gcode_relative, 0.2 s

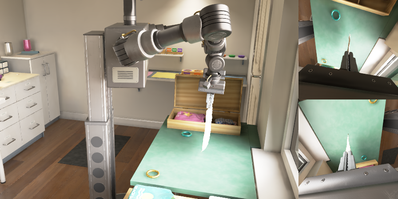R 426 -180 302, -3 15 -99, -98 21 6, 2. L 473 43 301, -8 -13 -99, 98 -20 -5, 2. Base. Camera 209 -1473 742, -4 95 -31, 100 4 1

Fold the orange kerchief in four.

T1 G91 G1 X-8.5 Y1.4 Z-8.5 A0.0 B0.0 C0.0 S3.3
T2 G91 G1 X-8.6 Y2.1 Z-8.4 A0.0 B0.2 C0.0 S3.4
